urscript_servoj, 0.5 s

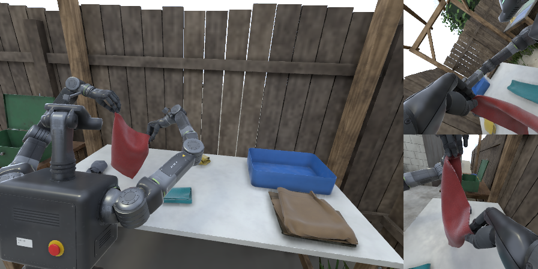R joints 116 28 -78 57 139 -89 -23, 553 -77 244, -45 27 -85, 32 94 13, 0, tips 14 40 125, 21 51 126, 5 50 126, -12 47 121, -28 49 109. L joints 117 33 -48 78 129 -80 -44, 486 61 411, 22 -54 -81, 27 84 -48, 0, tips 17 -39 124, 19 -56 127, 4 -52 126, -13 -47 121, -28 -49 109. Torso joints 145. Base. Camera -361 -491 641, 93 12 -35, 14 -99 4
servoj([2.0206, 0.4827, -1.3618, 1.0006, 2.4273, -1.5517, -0.3958]) # right
rq_move(255) # right
set_thumb([0.014, 0.040, 0.125]) # right
set_index([0.021, 0.051, 0.126]) # right
set_middle([0.005, 0.050, 0.126]) # right
set_ring([-0.012, 0.047, 0.121]) # right
set_little([-0.028, 0.049, 0.109]) # right
servoj([2.0361, 0.5676, -0.8299, 1.3537, 2.2469, -1.3876, -0.7698]) # left
rq_move(255) # left
set_thumb([0.017, -0.039, 0.124]) # left
set_index([0.019, -0.056, 0.127]) # left
set_middle([0.004, -0.052, 0.126]) # left
set_ring([-0.013, -0.047, 0.121]) # left
set_little([-0.028, -0.049, 0.109]) # left
set_torso([0.145])
set_base([0.000, 0.000, 0.0000])

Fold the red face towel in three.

servoj([2.0756, 0.5974, -1.2958, 1.1101, 2.4478, -1.4827, -0.5077]) # right
set_thumb([0.020, 0.078, 0.103]) # right
set_index([0.019, 0.029, 0.115]) # right
set_middle([0.005, 0.039, 0.120]) # right
set_little([-0.027, 0.049, 0.109]) # right
servoj([2.0447, 0.6716, -0.9161, 1.4011, 2.2388, -1.3964, -0.6055]) # left
set_thumb([0.019, -0.068, 0.111]) # left
set_index([0.020, -0.034, 0.118]) # left
set_middle([0.004, -0.042, 0.121]) # left
set_ring([-0.013, -0.048, 0.122]) # left
set_torso([0.144])
set_base([0.000, 0.000, 0.0005])
